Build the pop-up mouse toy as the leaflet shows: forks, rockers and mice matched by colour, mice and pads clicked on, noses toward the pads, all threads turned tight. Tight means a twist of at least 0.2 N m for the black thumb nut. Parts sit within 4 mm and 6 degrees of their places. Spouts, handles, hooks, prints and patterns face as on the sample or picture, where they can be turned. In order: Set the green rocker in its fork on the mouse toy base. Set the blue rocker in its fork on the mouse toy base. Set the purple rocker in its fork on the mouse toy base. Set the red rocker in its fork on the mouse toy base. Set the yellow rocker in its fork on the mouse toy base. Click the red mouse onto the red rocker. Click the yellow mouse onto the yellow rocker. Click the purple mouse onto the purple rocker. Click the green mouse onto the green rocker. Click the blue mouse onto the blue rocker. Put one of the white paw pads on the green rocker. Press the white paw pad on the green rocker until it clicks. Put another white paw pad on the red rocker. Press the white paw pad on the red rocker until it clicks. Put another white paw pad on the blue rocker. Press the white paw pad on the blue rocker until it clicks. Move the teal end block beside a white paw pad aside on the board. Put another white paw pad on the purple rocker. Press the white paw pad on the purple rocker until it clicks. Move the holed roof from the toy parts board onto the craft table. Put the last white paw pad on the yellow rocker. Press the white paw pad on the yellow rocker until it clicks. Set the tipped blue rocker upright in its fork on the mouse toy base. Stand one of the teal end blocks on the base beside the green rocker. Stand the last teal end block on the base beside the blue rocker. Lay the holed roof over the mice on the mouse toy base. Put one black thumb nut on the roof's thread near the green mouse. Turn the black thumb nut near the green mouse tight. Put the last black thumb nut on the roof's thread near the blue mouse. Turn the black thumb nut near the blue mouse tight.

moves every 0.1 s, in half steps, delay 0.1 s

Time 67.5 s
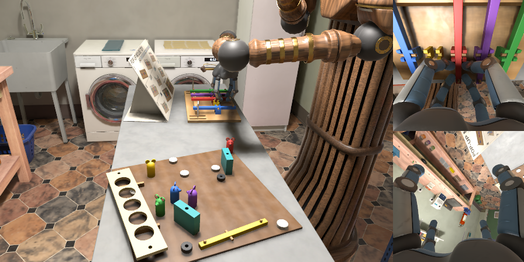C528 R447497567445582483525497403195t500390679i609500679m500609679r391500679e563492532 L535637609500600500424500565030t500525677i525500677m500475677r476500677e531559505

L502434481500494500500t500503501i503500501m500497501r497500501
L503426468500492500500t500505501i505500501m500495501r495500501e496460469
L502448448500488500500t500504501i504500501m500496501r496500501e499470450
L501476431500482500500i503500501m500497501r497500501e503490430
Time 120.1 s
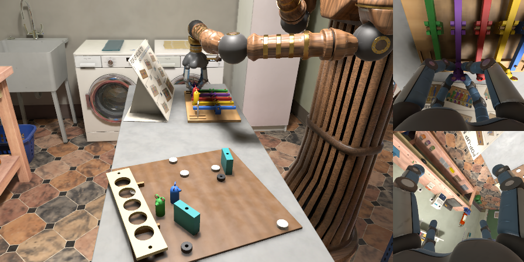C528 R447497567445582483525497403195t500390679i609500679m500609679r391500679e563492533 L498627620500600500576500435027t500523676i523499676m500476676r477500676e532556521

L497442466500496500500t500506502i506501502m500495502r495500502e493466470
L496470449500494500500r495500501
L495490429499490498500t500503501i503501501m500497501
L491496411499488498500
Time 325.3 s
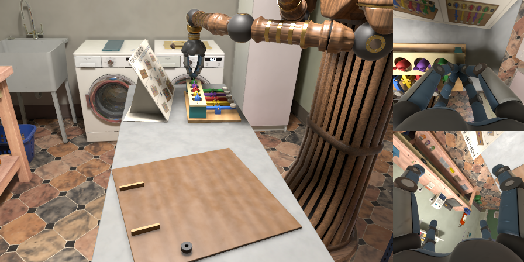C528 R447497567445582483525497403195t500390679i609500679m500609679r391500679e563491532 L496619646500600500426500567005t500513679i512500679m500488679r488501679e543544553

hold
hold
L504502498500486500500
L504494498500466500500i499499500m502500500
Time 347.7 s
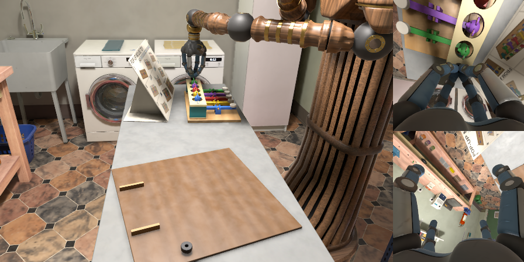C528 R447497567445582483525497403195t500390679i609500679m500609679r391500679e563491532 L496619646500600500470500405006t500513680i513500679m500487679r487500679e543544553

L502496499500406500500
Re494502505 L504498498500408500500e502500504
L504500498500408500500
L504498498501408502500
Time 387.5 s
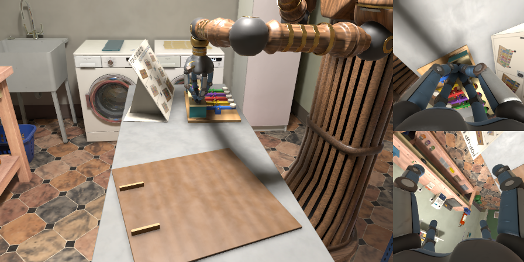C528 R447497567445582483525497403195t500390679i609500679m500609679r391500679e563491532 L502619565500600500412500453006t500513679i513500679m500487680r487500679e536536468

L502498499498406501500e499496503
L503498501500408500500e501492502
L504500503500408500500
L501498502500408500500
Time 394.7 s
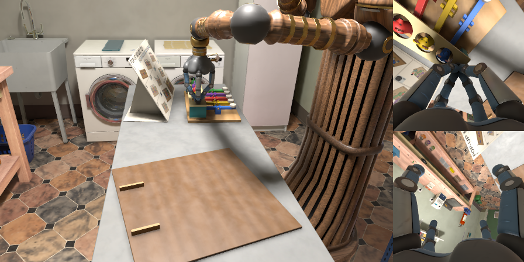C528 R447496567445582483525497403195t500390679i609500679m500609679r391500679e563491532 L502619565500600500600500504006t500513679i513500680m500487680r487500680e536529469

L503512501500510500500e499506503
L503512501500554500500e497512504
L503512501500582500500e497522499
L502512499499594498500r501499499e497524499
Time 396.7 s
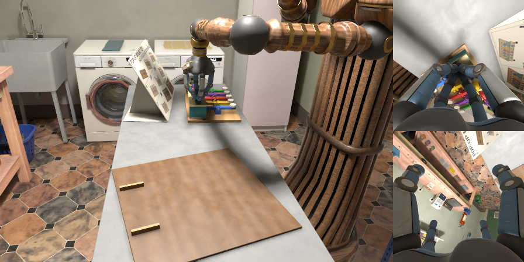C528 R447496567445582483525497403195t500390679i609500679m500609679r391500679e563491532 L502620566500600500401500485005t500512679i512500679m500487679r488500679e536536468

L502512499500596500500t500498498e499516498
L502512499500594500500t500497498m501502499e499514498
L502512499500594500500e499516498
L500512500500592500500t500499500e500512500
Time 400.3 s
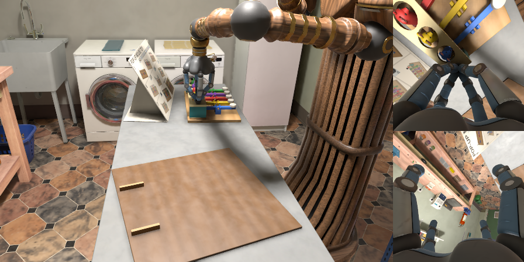C528 R447496567445582483525497403195t500390679i609500679m500609679r391500679e563491532 L502619565501600500599500515006t500513679i513500680m500487679r487500679e536527470

L503512501500554500500e499512498
L502512499500582500500e498514501
L502512499500592500500e497522499
L502512499498596501500i499501499e497522499
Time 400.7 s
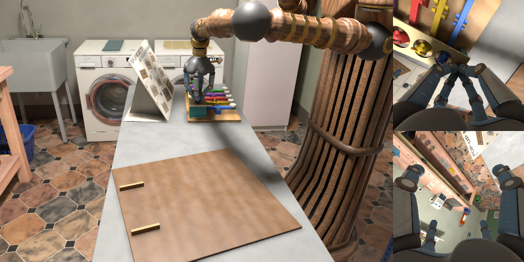C528 R447496567445582483525497403195t500390679i609500679m500609679r391500679e563491532 L502620566500600500598500480006t500512679i512500679m500487679r487500679e536527470

L502512499498596501500e497522499
L502512499500596500500r502500499e497522499
L502512499500596500500t500499499e497522499
L502512499500594500500e497522499
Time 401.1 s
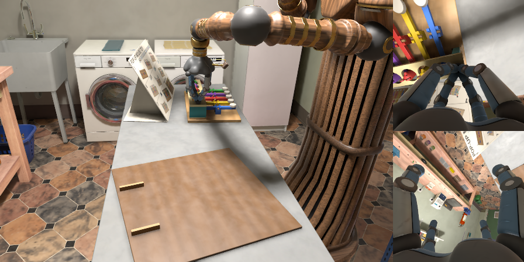C528 R447497567445582483525497403195t500390679i609500679m500609679r391500679e563491532 L502620566500600500553500415005t500512679i513500679m500487679r488500679e536530469

L502510499500594500500m500502500r501500500e498516501
L502510499498596501500t500499500e498516501
L502510499498596501500e498516501
L502510499499596498500t500499500e498514501
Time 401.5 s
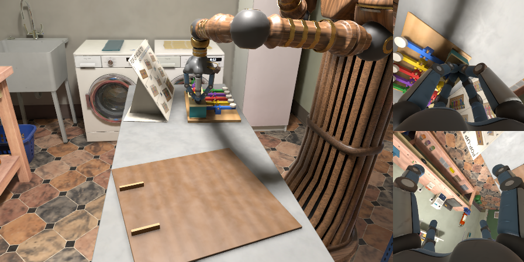C528 R447497567445582483525497403195t500390679i609500679m500609679r391500679e563492532 L502620566500600500484500401005t500512679i513500679m500488679r488500679e536532469

L502512499499594498500i499500500e498516501
L502512499498594501500e499516498
L502512499498596501500e499516498
L502512499500596500500e499516498
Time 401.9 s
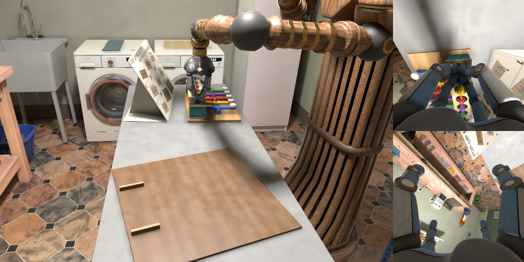C528 R447497567445582483525497403195t500390679i609500679m500609679r391500679e563492533 L502620566500600500423500436005t500512679i513500679m500488679r488500679e536533469

L501512497500596500500m499502499e499516498
L502512499500594500500e499516498
L502512499498594501500e498516501
L502512499498596501500e498516501
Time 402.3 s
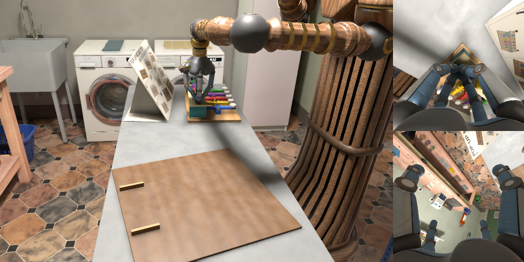C528 R447496567445582483525497403195t500390679i609500679m500609679r391500679e563492533 L502620566500600500400500502005t500512679i513500679m500488679r488500679e536535468

L502512499500596500500i499500500e499518498
L500512500500594500500e499516498
L500512500500590500500i498500500m500501500e500510500
L500512500500560500500i498500499m500501499e500510500
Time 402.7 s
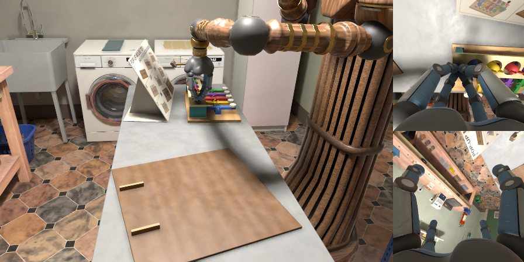C528 R447496567445582483525497403195t500390679i609500679m500609679r391500679e563491532 L502620566500600500420500561005t500512679i512500679m500488679r488500679e536536468

Li498501499m500502499e499516498
Lm500501499r501500499
L502512499500502500500m500501500r501500499
hold
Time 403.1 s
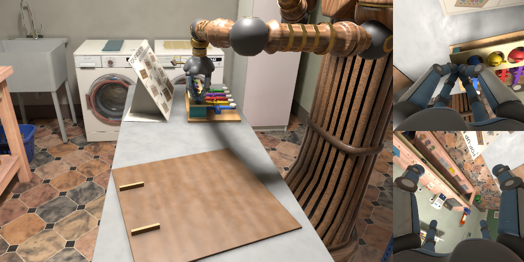C528 R447497567445582483525497403195t500390679i609500679m500609679r391500679e563491532 L502620566500600500439500579005t500512679i512499679m500487679r488500679e535537468

Lr501500500
L502510499500500500500
L502504499500486500500i499501500m501502500
L502498499500470500500
L501496502498444501500m500501500e500492504
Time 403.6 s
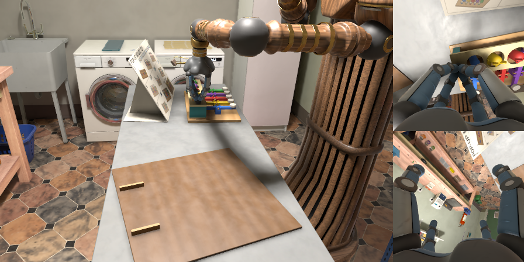C528 R447497567445582483525497403195t500390679i609500679m500609679r391500679e563491532 L502620565500600500436500576005t500512679i512500679m500488679r488500679e536537468

L503496501498420501500i499500499
L503496501500410500500e500498500
L503498501500406500500
L503500501500406500500e500498500
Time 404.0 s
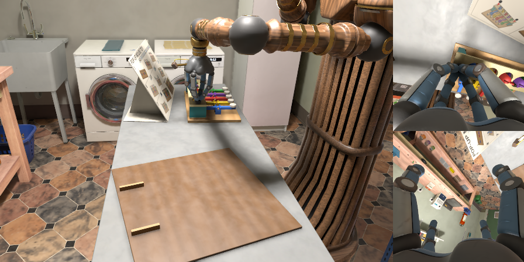C528 R447496567445582483525497403195t500390679i609500679m500609679r391500679e563491533 L502619565500600500405500532005t500512679i513500679m500488680r487500680e536535468

L503500501501408502500
L500498500500408500500e501490502
L503500501500406500500
L503498501500406500500
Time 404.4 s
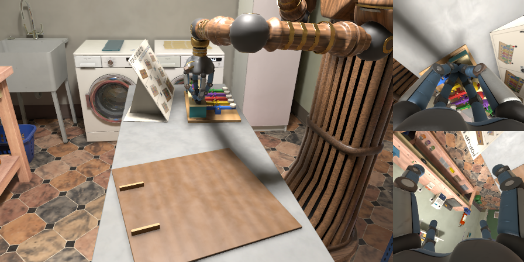C528 R447497567445582483525497403195t500390679i609500679m500609679r391500679e563492533 L502619565500600500408500461005t500512679i513500679m500488680r487500680e536534468

L503498501500408500500e499496503
L502500499500408500500
L501498502500408500500e500492504
L501500502500408500500
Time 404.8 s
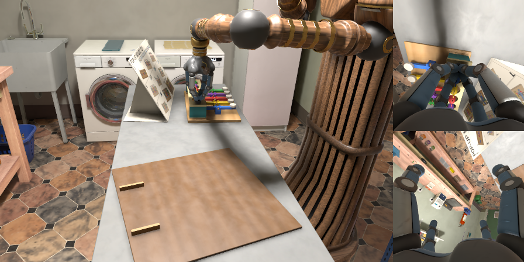C528 R447496567445582483525497403195t500390679i609500679m500609679r391500679e563491532 L502619565500600500448500414005t500512679i513500679m500488680r487500680e536532468

L503498501500406500500e499496503
L503498501500406500500
L503500501500408500500e500492504
L503502501500408500500
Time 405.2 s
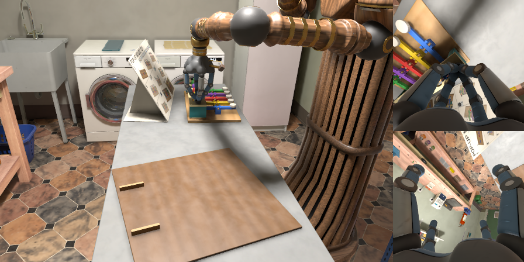C528 R447496567445582483525497403195t500390679i609500679m500609679r391500679e563491532 L502619565500600500527500404005t500512679i513500679m500488680r487500680e536530469

L503496501500408500500e500492504
L503498501500408500500
L503500501500406500500e501490502
L502500499500406500500
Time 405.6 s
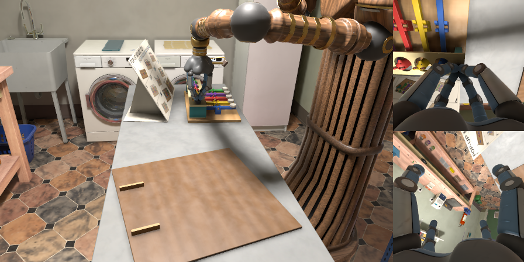C528 R447497567445582483525497403195t500390679i609500679m500609679r391500679e563491532 L502619565500600500583500445005t500512679i513500679m500488680r487500680e536528470

L500498500500408500500e501490502
L501498502500414500500
L503504501500456500500
L503512501500510500500
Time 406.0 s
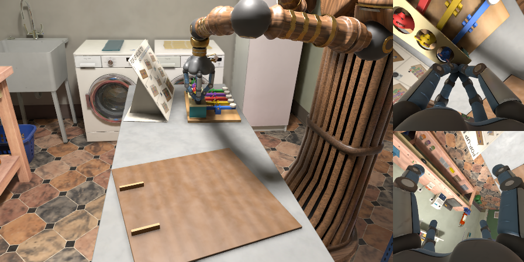C528 R447497567445582483525497403195t500390679i609500679m500609679r391500679e563491532 L502619565500600500599500511005t500512679i513500679m500488680r487500680e536525471

L502512499500554500500m500500499e498518496
L502512499500582500500e498518496
L502512499500592500500e498520496
L502512499500594500500e498520496
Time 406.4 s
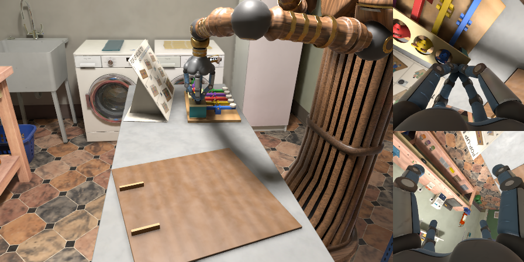C528 R447496567445582483525497403195t500390679i609500679m500609679r391500679e563491532 L502620565500600500598500480005t500512679i513500679m500487679r487500679e536526470

L502512499500596500500m500501500e498520496
L503512501500596500500r502500499e497522499
L503512501500594500500i498500500e497522499
L502512499500594500500t500499499e497522499
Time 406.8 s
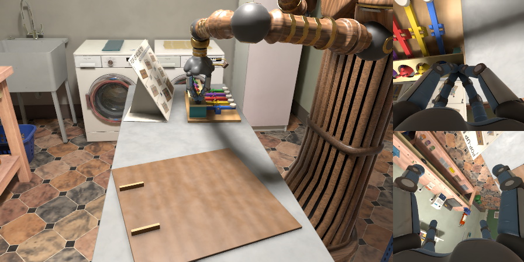C528 R447497567445582483525497403195t500390679i609500679m500609679r391500679e563492532 L502620565500600500568500427005t500512679i513500679m500487679r487500679e536529469

L502512499500594500500e497522499
L502512499498594501500i498500499r501500499e497522499
L502512499498594501500t500499500r501500500e498516501
L502512499500596500500i498500499m500502499e498516501
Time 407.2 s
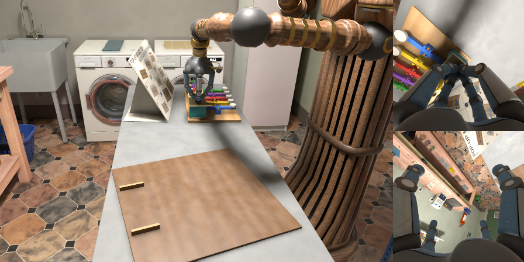C528 R447496567445582483525497403195t500390679i609500679m500609679r391500679e563491532 L502620566500600500495500400005t500512679i512500679m500487679r487500679e536531469

L502510499500596500500e498514501
L502512499498594501500e498514501
L502512499498594501500i499500500m500501500e498516501
L502512499500594500500e498518501
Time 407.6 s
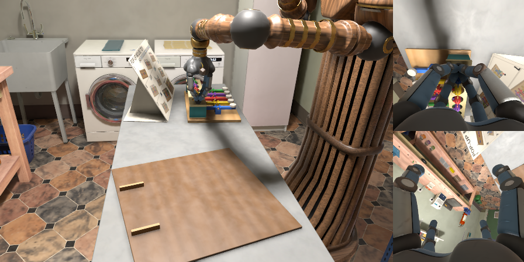C528 R447497567445582483525497403195t500390679i609500679m500609679r391500679e563491532 L502620566500600500431500428005t500512679i512500679m500488679r488500679e536532469

L502512499500586500500e498516501
L502512499500552500500r501500499e498514501
Lm501501499e498514501
hold
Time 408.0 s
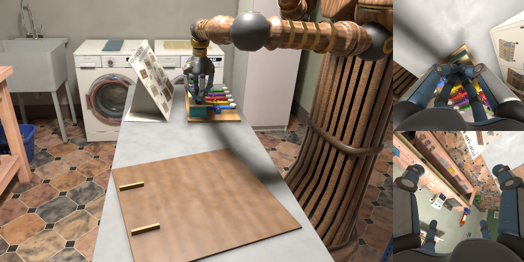C528 R447496567445582483525497403195t500390679i609500679m500609679r391500679e563491533 L502620565500600500403500477005t500512679i512500679m500488679r488500679e536533468

hold
L503504501500486500500r501500500
L503496501500466500500
L503496501500440500500m500501500e499498503
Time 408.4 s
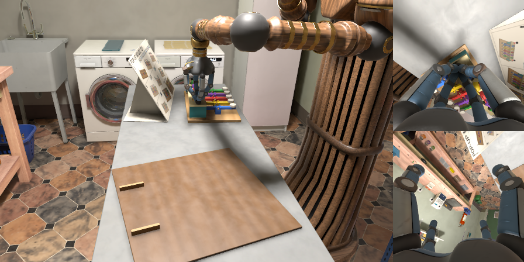C528 R447497567445582483525497403195t500390679i609500679m500609679r391500679e563492532 L502620565500600500404500473005t500512679i512500679m500487679r487500679e536534468

L503496501500418500500
L503498501500410500500i499500499e500490504
L503498501500408500500
L500496500500406500500
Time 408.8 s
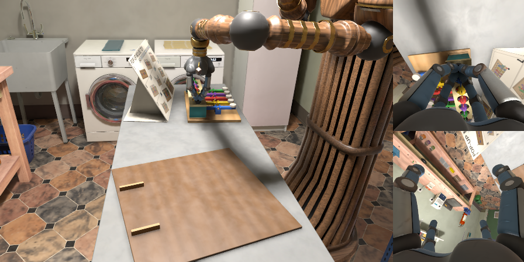C528 R447497567445582483525497403195t500390679i609500679m500609679r391500679e563491532 L502620565500600500433500426006t500512679i513500680m500487679r487500680e536532469

L502500499500406500500e499498503
L503500501500408500500e500488504
L503498501500408500500
L503498501500408500500e500492504
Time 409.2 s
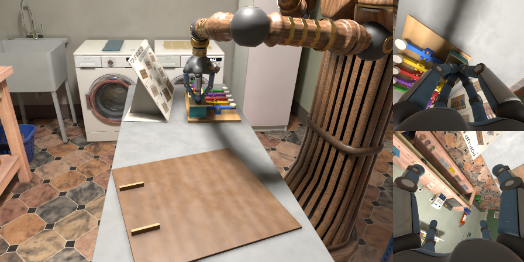C528 R447497567445582483525497403195t500390679i609500679m500609679r391500679e563491532 L502619565500600500499500400005t500512679i513500679m500487679r487500680e536530469

L503498501500406500500
L501498502500406500500e500492504
L503500501500408500500
L503500501500408500500e500492504
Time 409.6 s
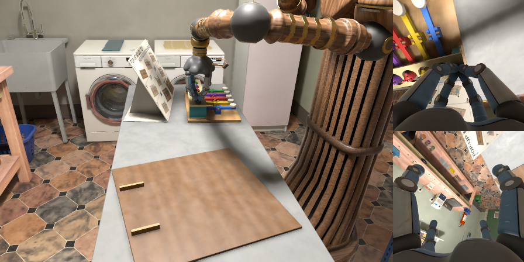C528 R447497567445582483525497403195t500390679i609500679m500609679r391500679e563491532 L502619565500600500565500424005t500512679i513500679m500487679r487500680e536527470

L503500501500408500500
L500498500500408500500e501492502
L502498499500406500500
L503498501501406502500e500492504
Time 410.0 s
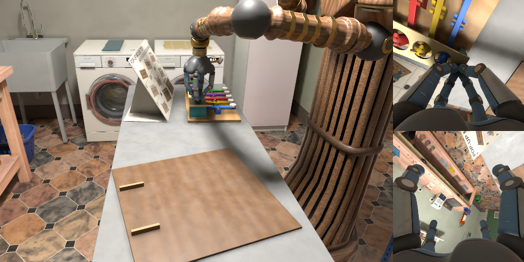C528 R447497567445582483525497403195t500390679i609500679m500609679r391500679e563491532 L502620566500600500597500476005t500512679i513500679m500487679r487500680e536525471

L503500501501408502500e501486506
L503498501500408500500
L503498501500408500500e501488506
L502500499500408500500
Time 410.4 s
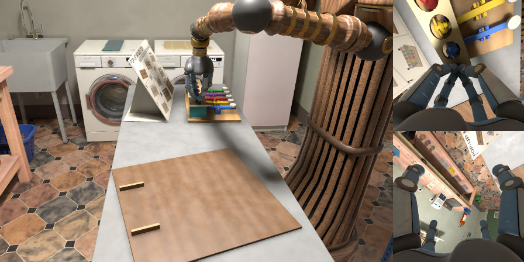C528 R447497567445582483525497403195t500390679i609500679m500609679r391500679e563491532 L502619565500600500584500554005t500512679i513500679m500487679r487500680e537522471

L502498499500406500500e502488504
L502500499500416500500
L501508502501462502500
L501518502501516502500
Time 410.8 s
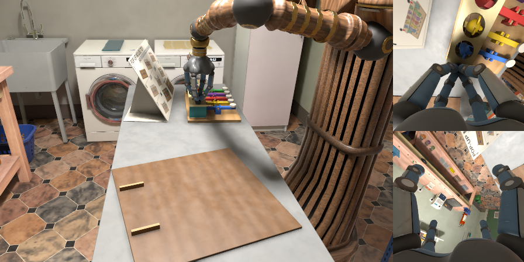C528 R447497567445582483525497403195t500390679i609500679m500609679r391500679e563491532 L502619565500600500537500593005t500512679i513500679m500487679r487500680e537518473

L503516501500560500500e496520500
L503516501500586500500e496522500
L503516501500596500500m500502499e496528495
L503516501499596498500r502500499e495534494
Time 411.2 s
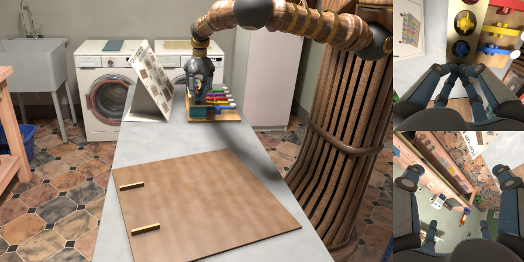C528 R447496567445582483525497403195t500390679i609500679m500609679r391500679e563491532 L502620565500600500554500584005t500512679i513500679m500487679r487500679e537520472

L503516501499598498500e495534494
L503516501500598500500i498501499e496528495
L503516501500598500500e496524497
L502516499500598500500m501502499r503501499e496526497
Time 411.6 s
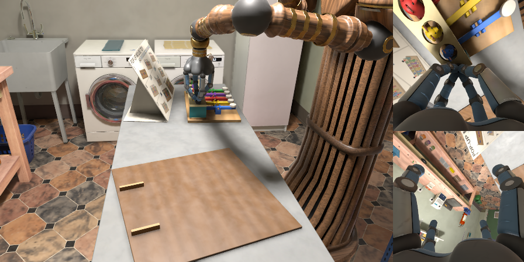C528 R447497567445582483525497403195t500390679i609500679m500609679r391500679e563491532 L502620566500600500598500518005t500512679i513499679m500487679r487500679e536524471

L502516499500598500500e496526497
L502516499500596500500i499501500m501502499e496526497
L502514499500596500500m501501500e496528497
L502514499500598500500i499501500r502499500e497522499
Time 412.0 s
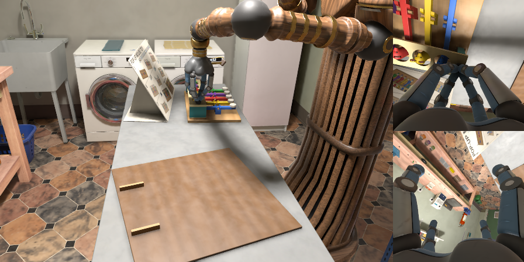C528 R447497567445582483525497403195t500390679i609500679m500609679r391500679e563491532 L502620566500600500590500455004t500511679i512499679m500488679r488501679e536526470

L502514499498598501500r501499500e497522499
L503516496498598501500i498504500r500499500e497522499
L503516496498598501500e497520499
L504516498497598499500i499504500e497522499
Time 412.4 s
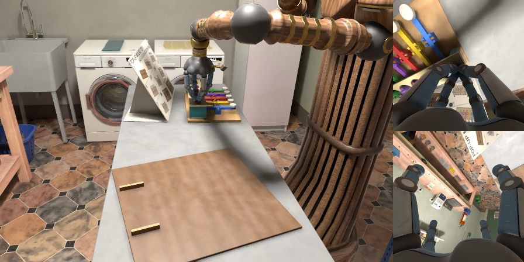C528 R447497567445582483525497403195t500390679i609500679m500609679r391500679e563491533 L502620566500600500537500407004t500512679i512498679m498488679r488501679e536529469

L503516496497598499500e497524499
L503516496500580500500i499507500m504501500r501498500e499516498
L504516498500542500500i500504500m505501500e498514501
Lt500501500r500498500
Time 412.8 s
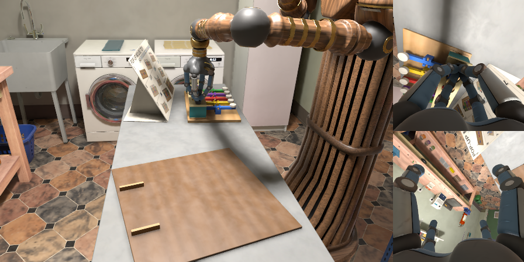C528 R447497567445582483525497403195t500390679i609500679m500609679r391500679e563492532 L502620566500600501462500407004t500512679i511499679m498488679r487502679e536531469

Lm506501500
Li500504500
L504510498m507501500
L504502498
